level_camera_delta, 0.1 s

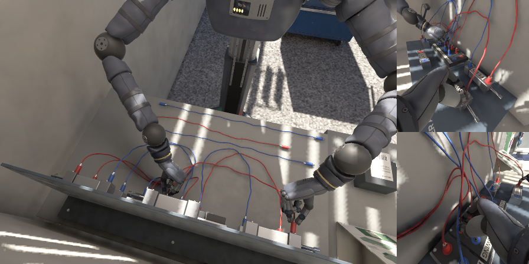R -117 782 185, -34 64 -69, 94 30 -19, 0, tips 17 38 124, 16 56 126, 7 44 64, -10 42 57, -22 41 51. L 251 654 85, -6 63 -77, 90 -30 -31, 0, tips 17 -35 124, 17 -53 126, 6 -44 64, -10 -41 58, -21 -40 52. Base. Camera 848, -1 88 48, 100 1 0

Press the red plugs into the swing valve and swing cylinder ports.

R496500491499500500500t499509497i501490497m500501499r499501499l500501499 L498501491499500500500t498492498i501509497m500499499r499497498l500498498 B500500500
